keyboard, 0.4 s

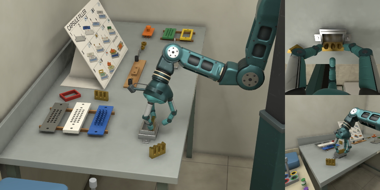R 52 874 1391, 0 100 0, 65 0 76, 50, tips 0 -38 152, 35 20 152, -19 11 149. Base. Camera 930, 0 48 87, 100 0 0

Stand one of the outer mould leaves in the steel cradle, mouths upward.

> z4 thumb 0 -14 3 index 17 9 4 middle -2 1 0
